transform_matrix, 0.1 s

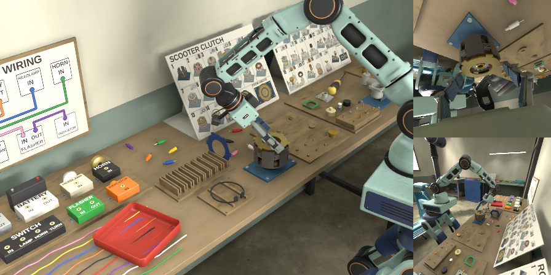R 438 25 927, -41 -50 -76, 77 -64 1, 109. Base. Camera -227 1211 1778, 52 -67 -53, -80 -60 -2
matrix: 0.489 0.769 -0.412 0.438 0.583 -0.639 -0.502 0.025 -0.650 0.006 -0.760 0.927; gripper: 0.109
base: 0.000 0.000 0.000

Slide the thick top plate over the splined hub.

matrix: 0.484 0.769 -0.417 0.438 0.575 -0.639 -0.511 0.025 -0.660 0.007 -0.751 0.917; gripper: 0.104
